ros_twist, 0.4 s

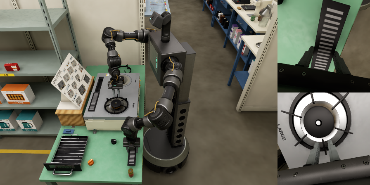R 450 60 1074, 4 15 -99, 97 -25 0, 23. L 410 470 907, 1 0 -100, -97 25 -1, 53. Base. Camera 491 1264 2120, -14 -75 -65, -98 21 -4

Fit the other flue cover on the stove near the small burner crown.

right_twist: {linear: {x: -0.001, y: -0.002, z: 0.100}, angular: {x: 0.00, y: 0.00, z: 0.00}}
right_gripper: {position: 0.023}
left_twist: {linear: {x: 0.044, y: -0.052, z: 0.201}, angular: {x: 0.00, y: -0.07, z: 0.00}}
left_gripper: {position: 0.043}
cmd_vel: {linear: {x: 0.000, y: 0.000}, angular: {z: 0.000}}
